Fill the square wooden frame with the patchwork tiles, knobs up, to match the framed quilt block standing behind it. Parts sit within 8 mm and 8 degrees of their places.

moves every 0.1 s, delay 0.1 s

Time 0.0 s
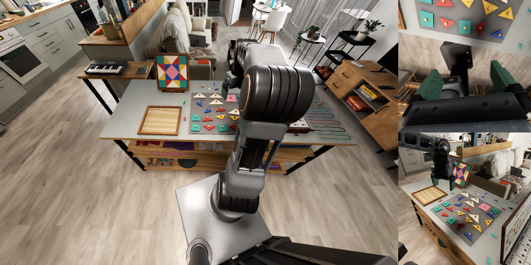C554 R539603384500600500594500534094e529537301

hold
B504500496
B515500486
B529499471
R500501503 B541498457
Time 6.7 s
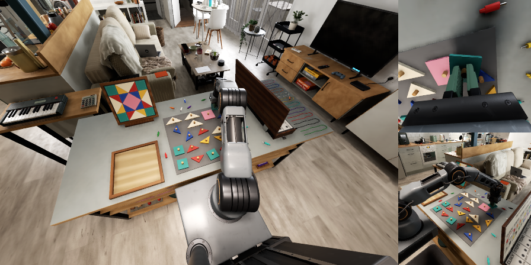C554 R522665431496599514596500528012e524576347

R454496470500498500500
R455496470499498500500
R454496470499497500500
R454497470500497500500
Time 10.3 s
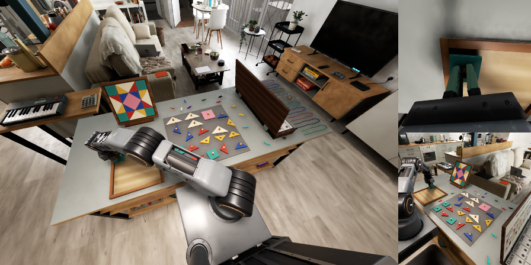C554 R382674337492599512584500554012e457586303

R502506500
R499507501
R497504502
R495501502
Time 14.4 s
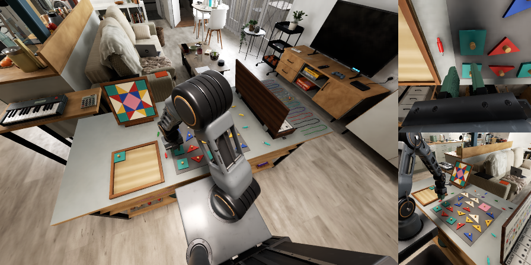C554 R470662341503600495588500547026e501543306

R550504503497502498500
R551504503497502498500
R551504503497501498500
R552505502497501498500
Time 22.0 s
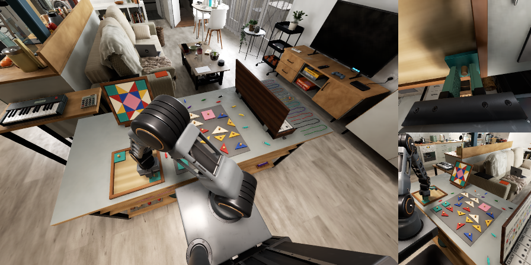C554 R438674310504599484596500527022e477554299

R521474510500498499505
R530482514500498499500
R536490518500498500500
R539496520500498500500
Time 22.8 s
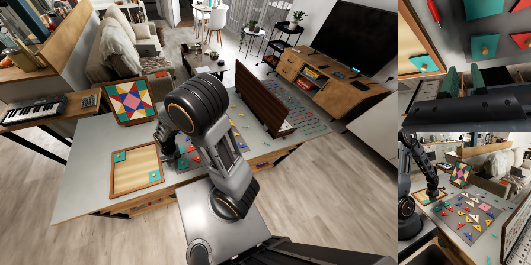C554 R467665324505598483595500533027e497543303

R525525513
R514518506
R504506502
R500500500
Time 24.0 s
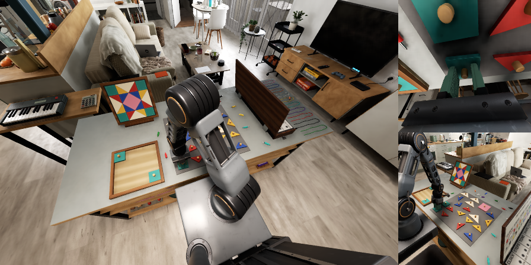C554 R474677327506598483594500534027e493549312

hold
R500500500500500500500
hold
hold
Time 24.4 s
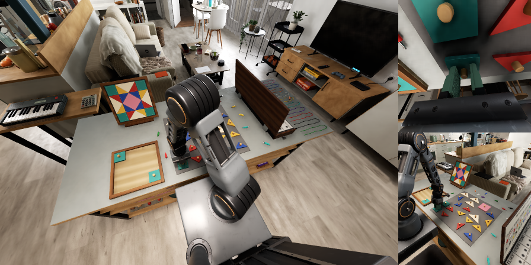C554 R474677327506599484594500534014e493549312

hold
hold
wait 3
R500488500
R498476499
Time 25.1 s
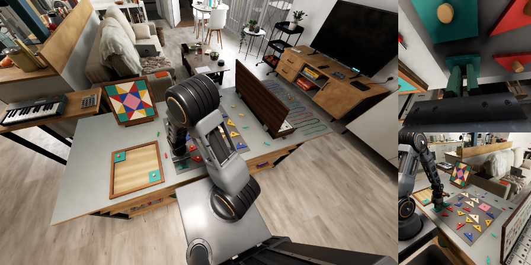C554 R474677327506599484594500534012e493549312

R487472494
R474474489
R462480485500499500500
R454487482
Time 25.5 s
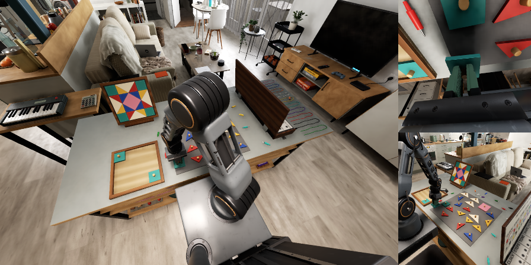C554 R466665324506599484594499534012e496543302

R450492481499499500500
R450495480
R451496480499499501500
R450498480
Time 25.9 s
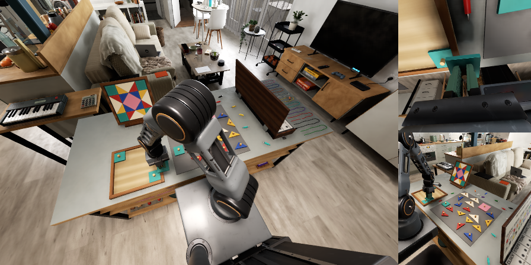C554 R448662317507598484593499536012e489546298

R450500480500499501500
R450502481
R450504481500499500500
R451506481
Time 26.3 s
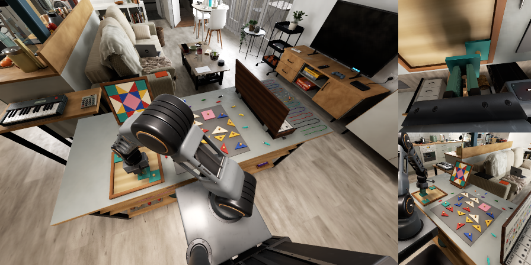C554 R425661308507599484593500537012e478552295

R451508481499499501500
R452510481
R459512484500499501500
R468515488
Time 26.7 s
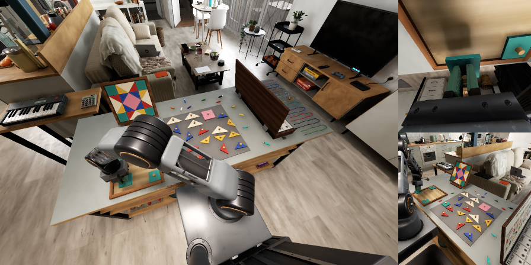C554 R404664299507598484592500538012e466563291

R483519494
R494520499
R500512501
R501504501
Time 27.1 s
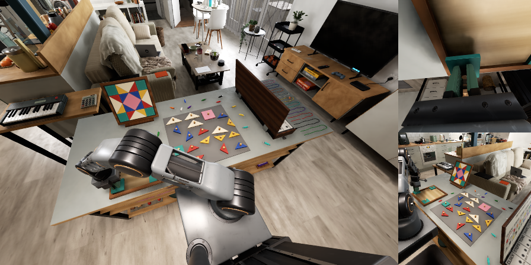C554 R395672296507599484592500539012e459573290

hold
R500500501
hold
R500502502
R499503503
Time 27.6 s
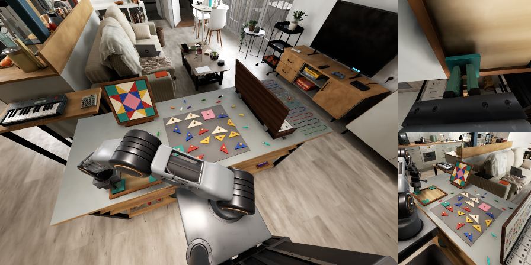C554 R395673296507599484592500539012e459574291

R499506502
R500507500
R500506499
R499504499
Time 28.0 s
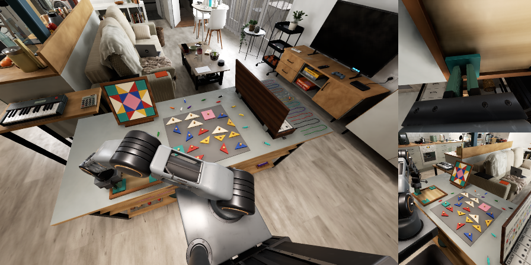C554 R395675297507599484592500539012e458575291

R498503497
R498502496
hold
hold
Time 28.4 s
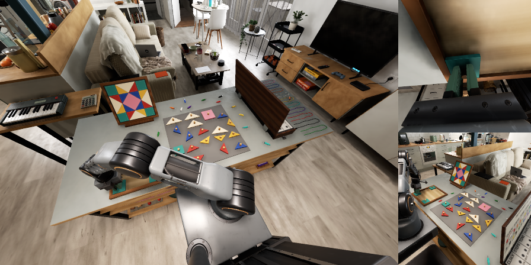C554 R394677296507599484592500539012e457576290

hold
R500500499500500500510
hold
hold
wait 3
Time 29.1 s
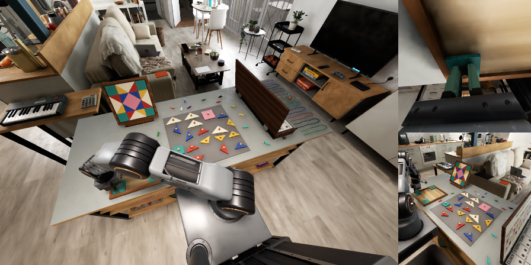C554 R394677295507599484592500539020e457576290

hold
hold
R500489501
R502477502
R510472508501499500500
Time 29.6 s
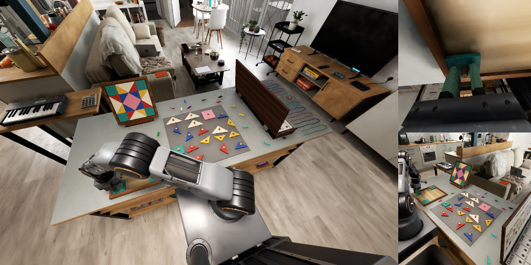C554 R394675296507599484592500539022e458575290

R521475515501499501504
R530482523502499501500
R537489528502498501500
R540493529502498501500
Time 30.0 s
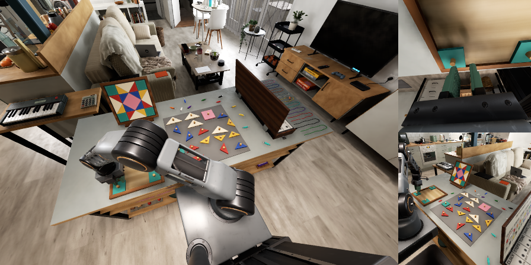C554 R402665302506599486592500540026e465564292

R540494529503498500500
R540495530503498500500
R540497530503498501500
R540498530503498501500
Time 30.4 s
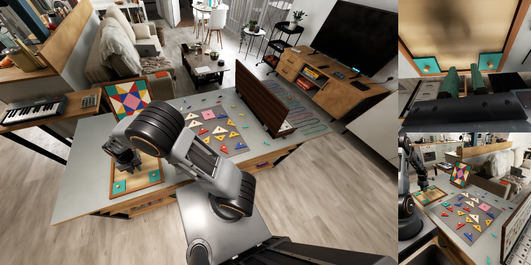C554 R420662315505599490590500543026e476555297

R540500530503498501500
R540502530
R540503530502499500500
R539504530503498501500
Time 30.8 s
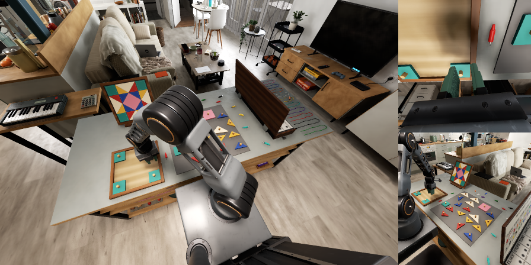C554 R438662328503600493589501546026e485549302

R539505530503498501500
R540507529503498501500
R539509529503498501500
R533518524
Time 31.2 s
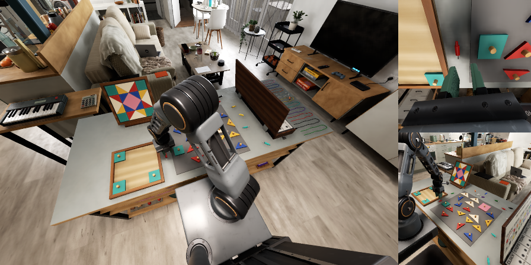C554 R458665342501600498587501549026e494547309

R525526519502499500500
R513519511502499500500
hold
hold
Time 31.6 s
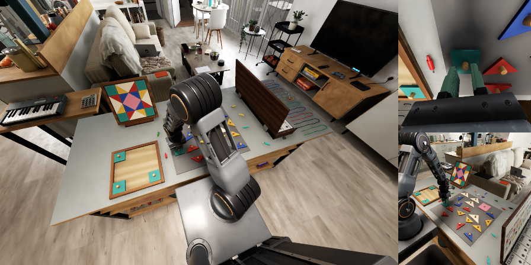C554 R466673349500600500587500550026e495550314

hold
hold
hold
R500510501
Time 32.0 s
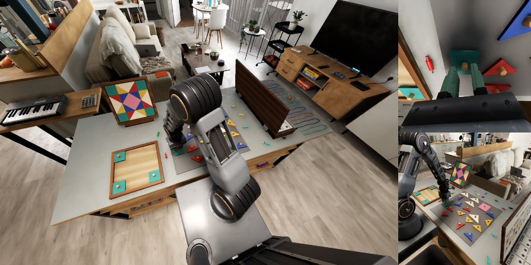C554 R466672349500600500587500550026e495550315

R500519502500500500474
R500515501
hold
hold
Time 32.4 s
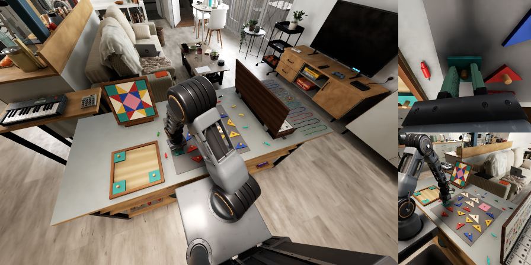C554 R466678349500600500587500550026e492554318

hold
hold
hold
hold
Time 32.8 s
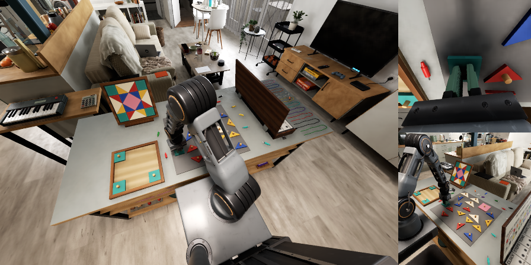C554 R466678349500600500587500550012e492554318

hold
hold
R500488500
R498476500
R488471500
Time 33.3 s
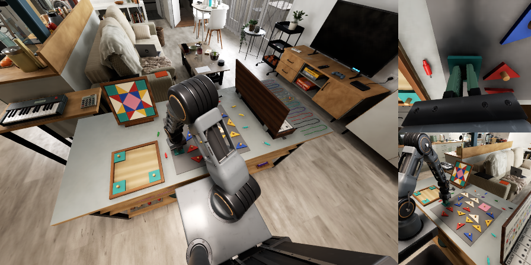C554 R466674349500600500587500550012e493552316

R475473502
R463480503
R456489503
R453495503
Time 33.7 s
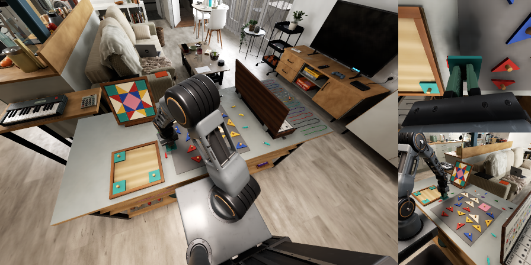C554 R451664350501600500587499550012e491550311

R452499503
R452504503
R454508503
R461512503500501501500
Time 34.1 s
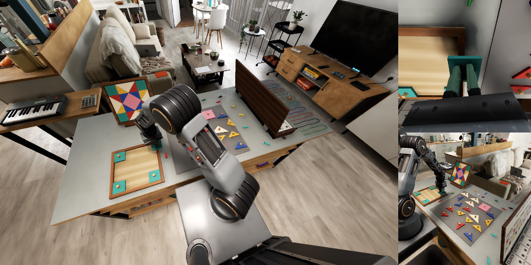C554 R430665352501600500587499550012e480559313

R470515502
R484518502
R495519501
R500512500
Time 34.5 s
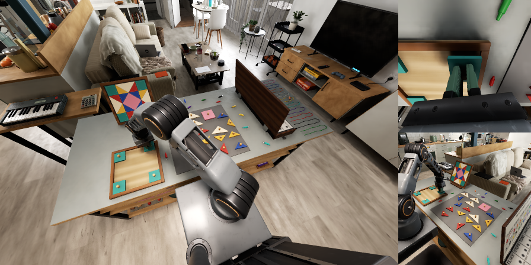C554 R422672352500600500587500549012e474566314

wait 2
R500500500
hold
R501502499500499500500
R501503498
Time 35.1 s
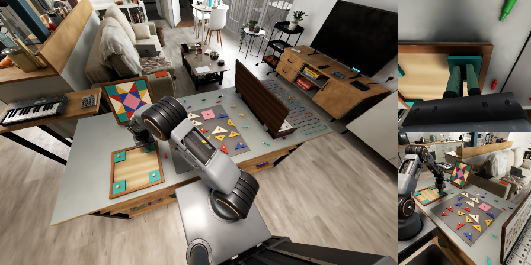C554 R422674352500600500587500549012e473568315

R501506499
R500508500
R501507501
R501504502
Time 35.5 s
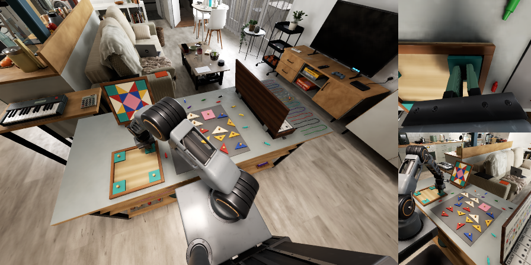C554 R422676352500600500587500550012e473569315

R502502503
R502501504
hold
R501501502
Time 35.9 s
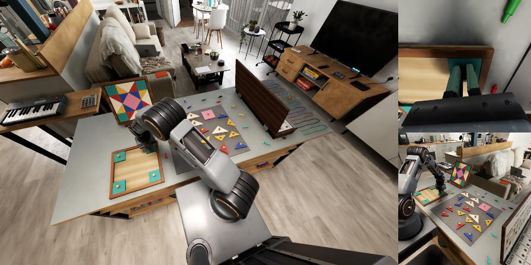C554 R423677353500600500587500550012e473570316

hold
hold
R500500500
hold
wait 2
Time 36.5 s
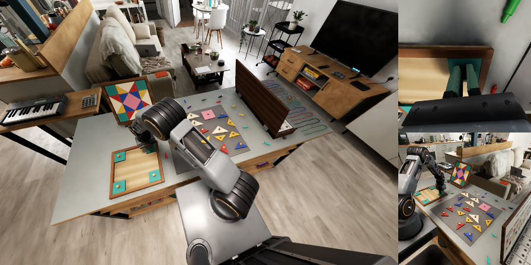C554 R423677353500600500587500550012e473570316

R500500501500500500510
hold
hold
hold
hold
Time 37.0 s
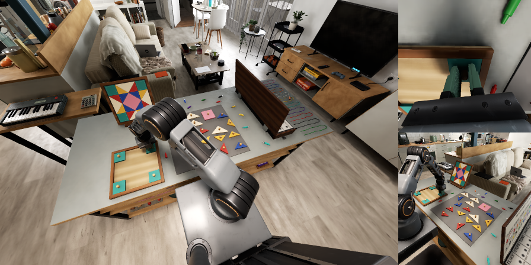C554 R423677353500600500587500550022e473570316

hold
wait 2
R501489500
R503478502
R511472509
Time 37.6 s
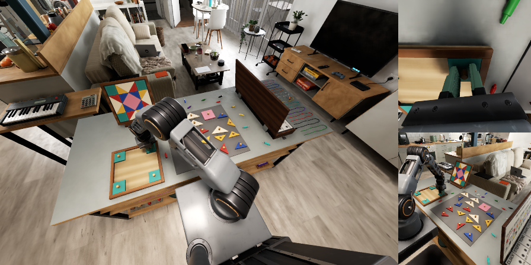C554 R423674353500600500587500550022e474567315

R522475516500501500504
R532482524
R539488529500502500500
R541492531
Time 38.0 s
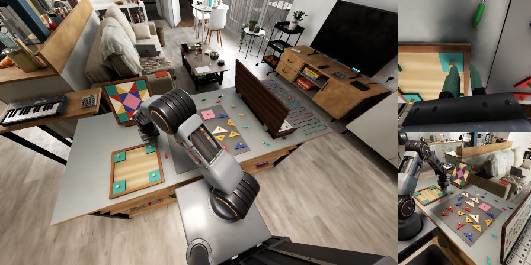C554 R434665361499600500587500549026e483560318

R541494531500501499500
R542496531500502499500
R542498531
R542500531500501500500
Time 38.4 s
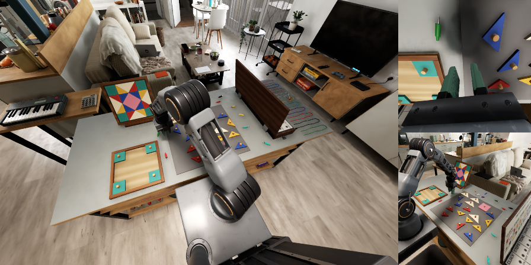C554 R450663373500600500588500547026e490558322

R541501531500502500500
R541503531
R542506531501501499500
R541508531501502499500
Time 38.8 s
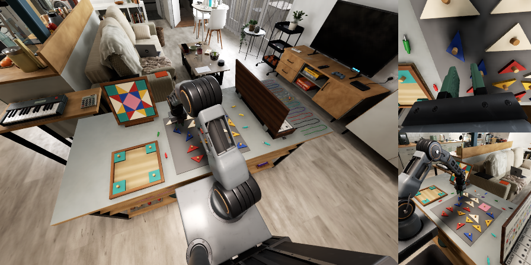C554 R468663387499600500589501545026e499560329

R540510530
R535517526500501500500
R526524520500501500500
R514517511
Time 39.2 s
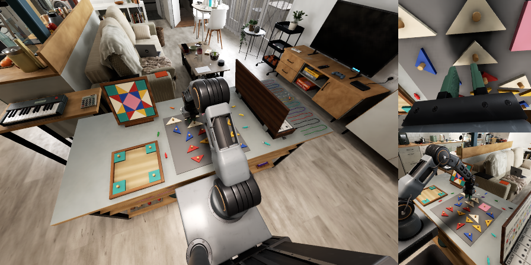C554 R487670401500600500590500543026e507568339

R504505503
hold
hold
hold
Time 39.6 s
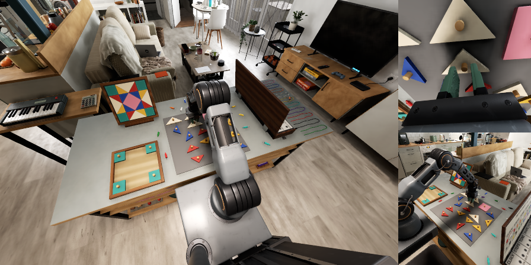C554 R489672403500600500591500543026e507569340

hold
hold
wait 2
R500510500
R500519500500500500474
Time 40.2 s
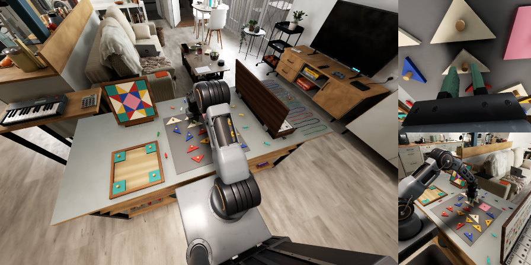C554 R489673403500600500591500543026e507569340

R500515500
hold
R500500500
hold
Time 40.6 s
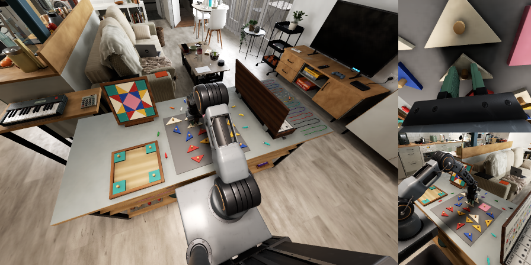C554 R489678402500600500590500543016e507572342

hold
hold
hold
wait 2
R500488500
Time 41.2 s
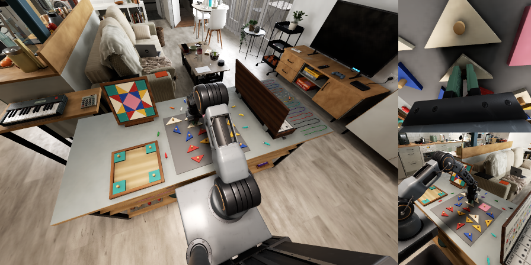C554 R489678402500600500591500543012e507572342

R499477498
R492471491500494500500
R484474482500488500500
R476481474500485500500
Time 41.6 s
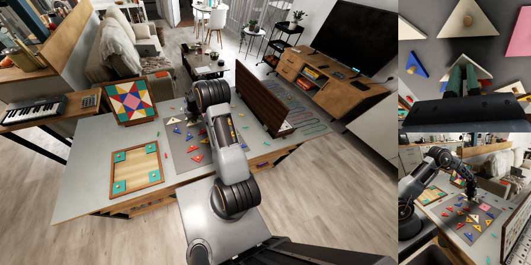C554 R485667398500600500586500551012e506564336

R471489468500483500500
R469493465500482500500
R470494465500483500500
R470495465499483500500
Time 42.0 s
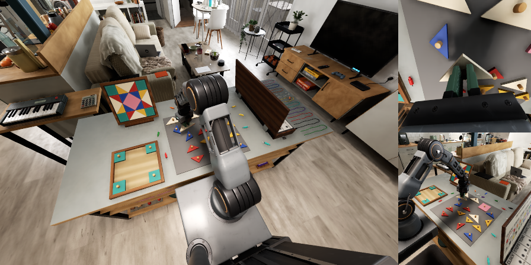C554 R474663386500600501572499569012e502558329

R469496465499482500500
R469498466500483500500
R470498466500483500500
R470500465499482500500
